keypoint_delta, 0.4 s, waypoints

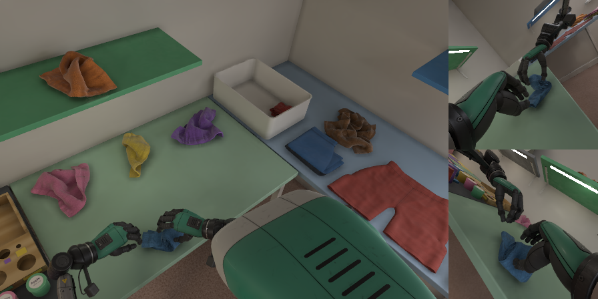R -90 966 535, -54 82 16, -79 -57 24, 49, tips 15 15 124, 21 79 125, 4 79 125, -13 79 122, -28 81 109. L -185 950 490, 42 82 38, -60 57 -56, 5, tips 15 -37 124, 21 -57 125, 4 -57 126, -13 -57 122, -28 -60 109. Base. Camera 1015, 6 72 69, 100 -9 0

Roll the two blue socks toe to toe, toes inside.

R525513489450474519476458517t500501500i500499500m500499500r500499500l500499500 L500500500503497503498502497t500499500i500500500m500500500r500500500l500500500 B500500500
